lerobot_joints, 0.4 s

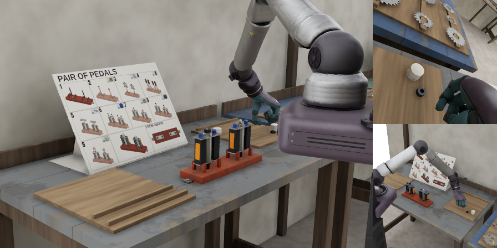R joints 47 63 -5 73 135 -49 -64, 348 -519 848, 0 0 -100, -68 -73 0, 15, tips 17 26 107, 17 68 108, 7 43 74, -10 40 66, -21 39 60. Torso joints 736. Base. Camera -82 1117 1261, 40 -89 -24, -91 -41 1
{"j1.pos": 47.3, "j2.pos": 63.2, "j3.pos": -4.8, "j4.pos": 73.5, "j5.pos": 134.5, "j6.pos": -48.9, "j7.pos": -64.1, "grip.pos": 16, "thumb_x.pos": 17.0, "thumb_y.pos": 25.5, "thumb_z.pos": 106.5, "index_x.pos": 17.0, "index_y.pos": 68.3, "index_z.pos": 107.9, "middle_x.pos": 6.6, "middle_y.pos": 43.2, "middle_z.pos": 74.4, "ring_x.pos": -9.7, "ring_y.pos": 40.1, "ring_z.pos": 66.1, "little_x.pos": -21.0, "little_y.pos": 38.9, "little_z.pos": 59.6, "t1.pos": 735.7, "forward.pos": 0.0, "left.pos": 0.0, "turn_left.pos": 0.0}

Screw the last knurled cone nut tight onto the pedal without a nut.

{"j1.pos": 52.2, "j2.pos": 70.7, "j3.pos": -4.6, "j4.pos": 60.0, "j5.pos": 138.0, "j6.pos": -53.5, "j7.pos": -68.5, "grip.pos": 15, "thumb_x.pos": 16.2, "thumb_y.pos": 25.7, "thumb_z.pos": 106.5, "index_x.pos": 16.7, "index_y.pos": 68.1, "index_z.pos": 107.9, "middle_x.pos": 6.6, "middle_y.pos": 43.2, "middle_z.pos": 74.5, "ring_x.pos": -9.8, "ring_y.pos": 40.2, "ring_z.pos": 65.6, "little_x.pos": -20.8, "little_y.pos": 39.5, "little_z.pos": 59.5, "t1.pos": 735.1, "forward.pos": 0.0, "left.pos": -0.1, "turn_left.pos": 0.0}
